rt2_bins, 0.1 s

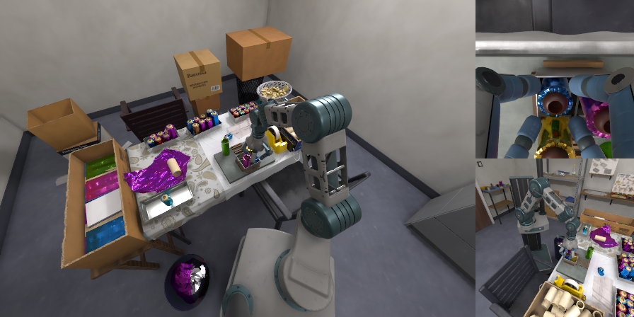R 516 259 94, 0 -1 -100, -6 100 -1, 51, tips 0 -34 158, 34 0 158, 0 36 158, -35 0 158. Base. Head 19 54. Camera 10 187 766, 55 19 -81, 32 -95 0

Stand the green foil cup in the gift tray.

0 128 129 142 128 128 128 176 128 128 128 128 128 128 128 128 128 128 128 128 128 128 128 128 128
